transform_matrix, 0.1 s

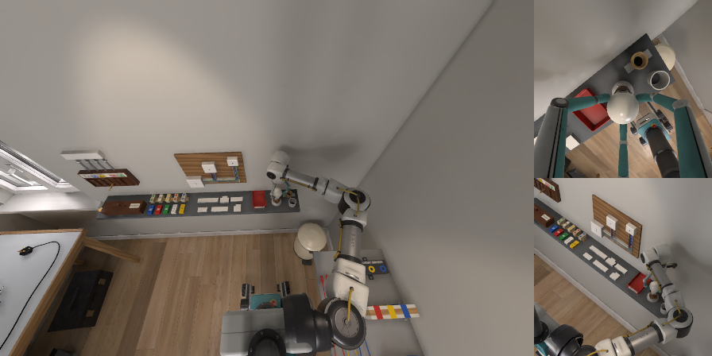R 637 -96 115, -1 0 -100, -92 -39 0, 55, tips 0 -34 198, 28 18 199, -30 18 199. Base. Camera 67 -10 1052, 59 -2 -81, -5 -100 0
matrix: 0.392 -0.920 -0.005 0.637 -0.920 -0.392 0.002 -0.096 -0.003 0.004 -1.000 0.115; gripper: 0.055; thumb: 0.000 -0.034 0.198; index: 0.028 0.018 0.199; middle: -0.030 0.018 0.199
base: 0.000 0.000 0.000

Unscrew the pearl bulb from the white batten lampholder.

matrix: 0.360 -0.933 0.002 0.638 -0.933 -0.360 0.002 -0.096 -0.001 -0.003 -1.000 0.118; gripper: 0.056; index: 0.029 0.019 0.199
